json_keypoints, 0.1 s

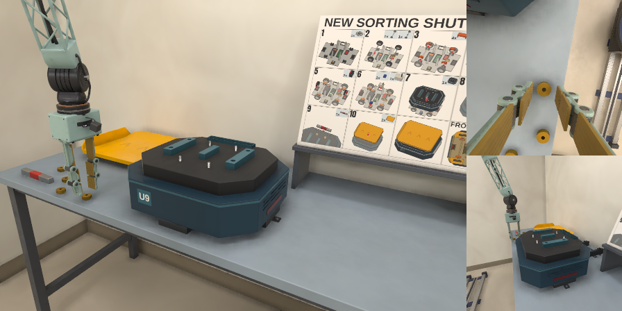R 672 349 53, 0 0 -100, -100 0 0, 45. Base. Camera 52 -495 510, 84 42 -34, 46 -89 3
{"arm": {"points": [671.8, 349.5, 172.9, 704.0, 349.3, 52.8, 639.4, 349.3, 52.9]}, "base": [0.0, 0.0, 0.000]}

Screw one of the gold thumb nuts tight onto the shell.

{"arm": {"points": [672.6, 349.8, 151.2, 705.0, 349.8, 31.2, 640.4, 349.8, 31.2]}, "base": [-0.1, 0.1, 0.000]}
